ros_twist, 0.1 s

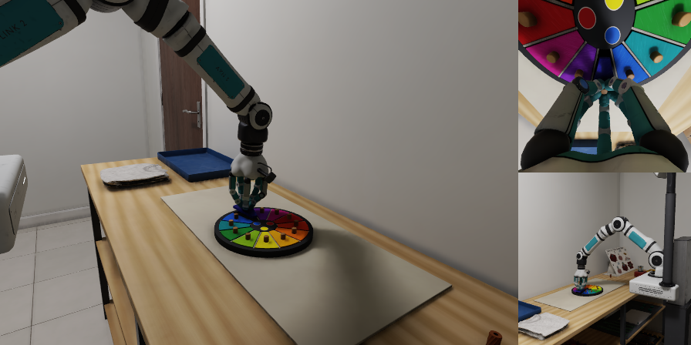R 659 91 55, -1 12 -99, -60 79 10, 7, tips 0 -13 147, 11 -4 147, 6 9 147, -7 9 147, -12 -4 147. Base. Camera 244 -625 386, 52 81 -28, 85 -53 3

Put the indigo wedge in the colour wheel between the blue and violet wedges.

twist: {linear: {x: -0.001, y: 0.004, z: -0.001}, angular: {x: -0.01, y: 0.01, z: 0.09}}
gripper: {position: 0.000}
thumb: {thumb_x: 0.000, thumb_y: 0.000, thumb_z: 0.000}
index: {index_x: 0.000, index_y: 0.000, index_z: 0.000}
middle: {middle_x: 0.000, middle_y: 0.000, middle_z: 0.000}
ring: {ring_x: 0.000, ring_y: 0.000, ring_z: 0.000}
little: {little_x: 0.000, little_y: 0.000, little_z: 0.000}
cmd_vel: {linear: {x: 0.000, y: 0.000}, angular: {z: 0.00}}
